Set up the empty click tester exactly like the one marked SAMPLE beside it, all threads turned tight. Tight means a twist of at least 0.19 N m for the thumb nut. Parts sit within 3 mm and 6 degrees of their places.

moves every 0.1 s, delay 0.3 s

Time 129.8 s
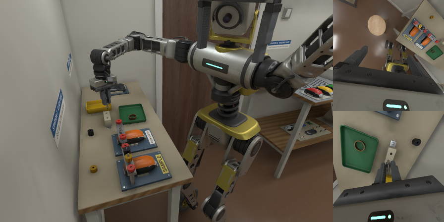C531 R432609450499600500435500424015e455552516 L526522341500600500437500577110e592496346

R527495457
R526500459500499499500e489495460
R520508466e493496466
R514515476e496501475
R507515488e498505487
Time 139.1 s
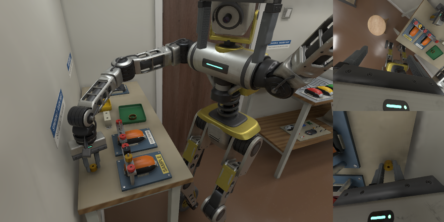C531 R434634377500600499418500443025e455565444 L526522341500600500437500577110e592497346

R518464531500493499500
R520466534501493499500
R521469535501493499500
R522471536501493500500
R522476536501493500500
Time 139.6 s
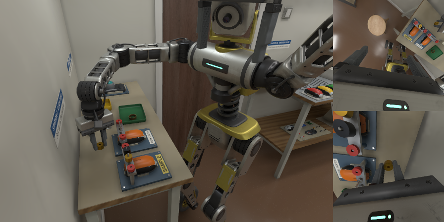C531 R442615390500600499425499433025e447553462 L526522341500600500437500577110e592497346

R520482533501494499500
R516494526500495499500e500494523
R511505518500497499500
R506510510500498499500
R502511504
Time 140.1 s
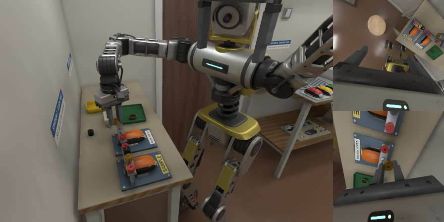C531 R453604408500600499434499425025e446548480 L526522341500600500437500577110e592497346

R500507500
hold
R500500500
hold
hold
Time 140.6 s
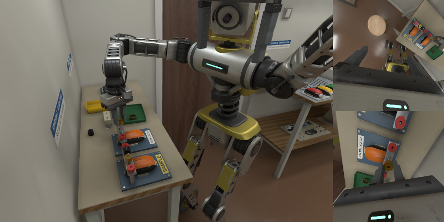C531 R454608410501600499435500424025e446549482 L526522341500600500437500577110e592497346

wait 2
R500500500
R500501500
R499503500
R499504500
R500505500
R500505500
R500505500
R500505500
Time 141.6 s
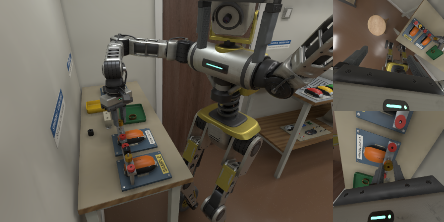C531 R454610410501600499435500424025e445550482 L526522341500600500437500577110e592497346

R500505500
R500505500
R500505500
R501505500
R501505500
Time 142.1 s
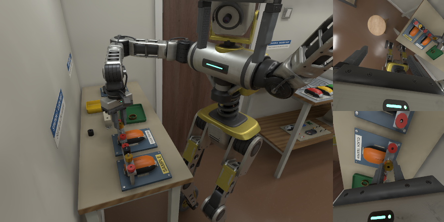C531 R454613410500600499435500424025e445551482 L526522341500600500437500577110e592497346

R500505500
R500505500
R500505500
R500504500
hold
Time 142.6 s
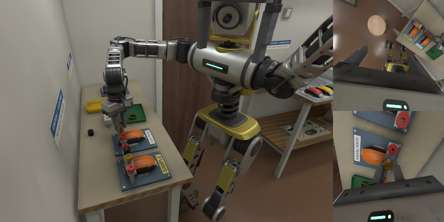C531 R454615410501600499435500424025e445553482 L526522341500600500437500577110e592497346

hold
hold
R500500500500500500513
hold
hold
hold
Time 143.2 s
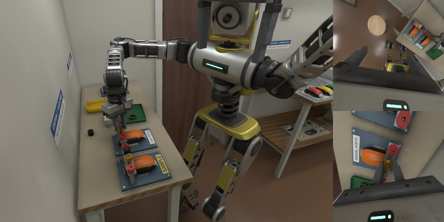C531 R454617410501600499435500424029e445553482 L526522341500600500437500577110e592497346

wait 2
R500487500500500500504
R500473500
R499465500500502500500
R496466502500504500500
R487477506500506500500
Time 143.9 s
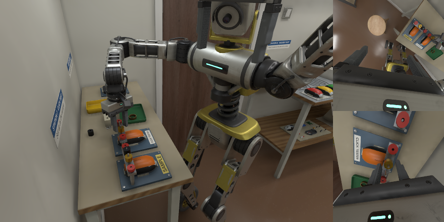C531 R454611410500600499435500424042e445551482 L526522341500600500437500577110e592497346

R478491511500508500500
R468509516501510500500
R461523518501513500500
R460532519500514500500
R461534519500514501500e501511511
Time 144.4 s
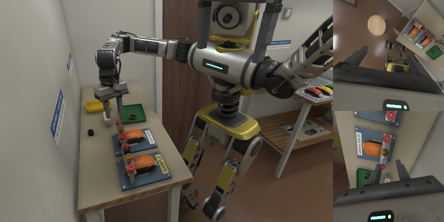C531 R445602415500600499426500433042e446548487 L526522341500600500437500577110e592497346

R462535519500514501500e501510509
R463535517500514501500e501511504
R467531516500513500500
R473526513500511500500
R481518509500507501500
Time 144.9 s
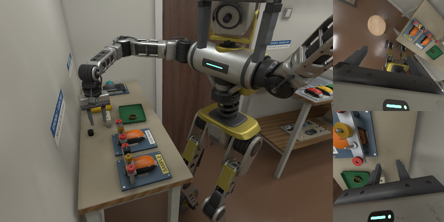C531 R424621425500600500411500455042e446555492 L526522341500600500437500577110e592496346

R489510506500504501500
R495504503
hold
hold
hold
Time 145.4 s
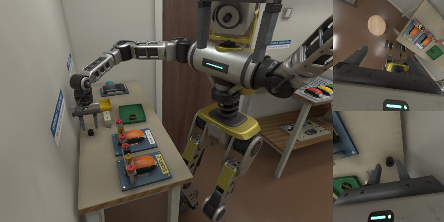C531 R414629430500600500406500466042e447558492 L526522341500600500437500577110e592496346

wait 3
R499502499
R499504499
R499505500
R499505500
R499505500
R499505500
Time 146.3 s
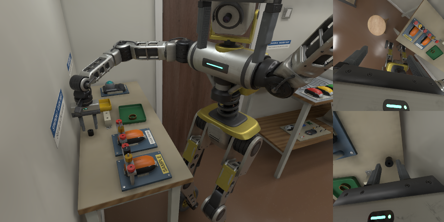C531 R414631429500600500406500466042e446559492 L526522341500600500437500577110e592496346

R499505500500501499500
R500505500
R500505500500500500500
R500505500
R500504500
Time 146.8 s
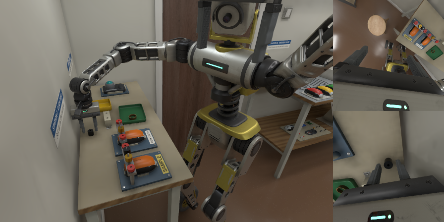C531 R414633429500600500406500467042e446560491 L526522341500600500437500577110e592496346

R500504500
R500505500
R500505500
R500503500
hold
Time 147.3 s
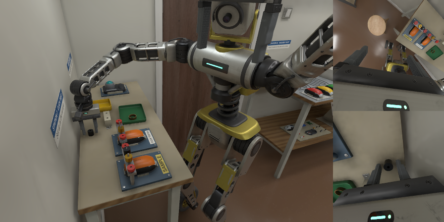C531 R414636429500600500406500467042e446561490 L526522341500600500437500577110e592496346

hold
R500500500500500500479
hold
hold
R500500500500500500494
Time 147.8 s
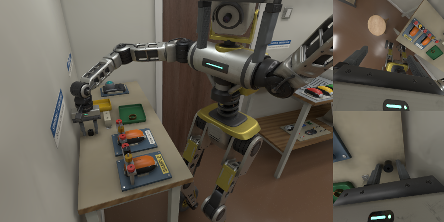C531 R414637429500600500406500467037e446561490 L526522341500600500437500577110e592496346

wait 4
R500496500
R500491500
R503482499500498500500
R508475497500495500500
R518467494500493500500
R528464491500492500500
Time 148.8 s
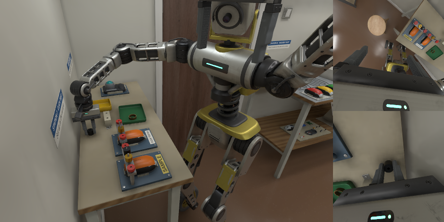C531 R414634429500600500406500466024e446560491 L526522341500600500437500577110e592496346

R534464489500491500500
R537467488501490500500
R539469487501491499500e500486498
R540471486500491499500e499486493
R540476487500491499500e499489493 Le500500500
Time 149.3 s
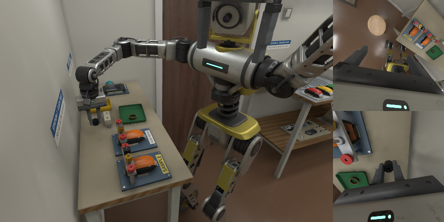C531 R427616425499600500412499453024e447553494 L526522341500600500437500577110e592496346

R537483488500492500500e499492491
R529495492500494500500e499498491
R520504493500495499500e499499492
R510510496500497499500e499504495
R503510499e500504499
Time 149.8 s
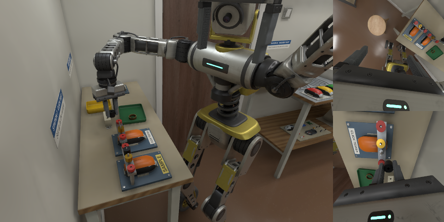C531 R448604418499600500420500439024e446548490 L526522341500600500437500577110e592496346

R501507500500499500500
hold
hold
hold
hold
